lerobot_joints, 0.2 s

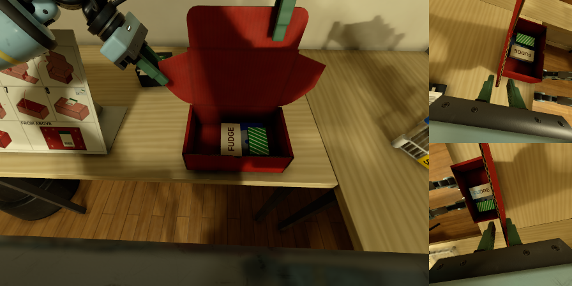R joints 152 16 -106 67 -59 97 -41, 575 -101 1084, -2 0 -100, 100 -1 -2, 24. L joints 117 42 -72 89 -71 78 -40, 573 139 982, 3 -58 -81, -100 -5 0, 29. Torso joints 352. Base. Head 2 56. Camera 204 3 1241, 56 2 -83, 4 -100 0
{"right_j1.pos": 151.9, "right_j2.pos": 15.5, "right_j3.pos": -105.6, "right_j4.pos": 66.8, "right_j5.pos": -59.1, "right_j6.pos": 96.7, "right_j7.pos": -40.8, "right_grip.pos": 22, "left_j1.pos": 116.6, "left_j2.pos": 41.8, "left_j3.pos": -71.8, "left_j4.pos": 88.9, "left_j5.pos": -70.6, "left_j6.pos": 78.0, "left_j7.pos": -40.1, "left_grip.pos": 26, "t1.pos": 352.3, "forward.pos": 0.0, "left.pos": 0.0, "turn_left.pos": 0.0, "pan.pos": 2.2, "tilt.pos": 55.6}

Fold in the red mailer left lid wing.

{"right_j1.pos": 151.9, "right_j2.pos": 15.5, "right_j3.pos": -105.6, "right_j4.pos": 66.8, "right_j5.pos": -59.1, "right_j6.pos": 96.7, "right_j7.pos": -40.8, "right_grip.pos": 19, "left_j1.pos": 116.6, "left_j2.pos": 41.8, "left_j3.pos": -71.8, "left_j4.pos": 88.9, "left_j5.pos": -70.6, "left_j6.pos": 78.0, "left_j7.pos": -40.1, "left_grip.pos": 23, "t1.pos": 352.3, "forward.pos": -0.1, "left.pos": 0.1, "turn_left.pos": 0.0, "pan.pos": 2.2, "tilt.pos": 55.6}
